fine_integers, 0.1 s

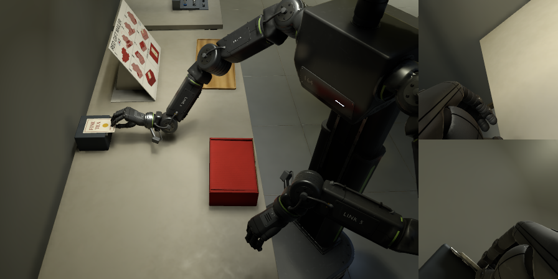R 577 -522 79, 76 -45 -47, 41 -23 88, 0, tips 13 34 104, 17 45 105, 3 45 105, -11 43 103, -23 42 92. L 440 160 173, -7 2 -100, -97 25 7, 16, tips 13 -25 104, 17 -54 105, 3 -53 105, -11 -55 102, -23 -56 92. Base. Camera 797 469 991, -38 -58 -72, -84 54 1
57676,-52227,7918,18403,10521,6254,0,1272,3410,10404,1722,4455,10536,306,4503,10527,-1079,4292,10279,-2329,4178,9175,44008,16027,17274,18986,-24498,-907,1565,1293,-2526,10429,1742,-5355,10542,316,-5346,10485,-1062,-5459,10242,-2308,-5620,9213,0,0,0

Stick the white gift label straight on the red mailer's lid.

57700,-52200,8910,18435,10532,6259,0,1377,4955,9847,1733,3547,10217,323,3801,10342,-979,3892,10079,-2337,4003,9180,44012,15999,17278,18987,-24501,-912,1575,1302,-2501,10433,1730,-5326,10486,317,-5380,10475,-1064,-5531,10241,-2312,-5603,9211,-13,13,-1
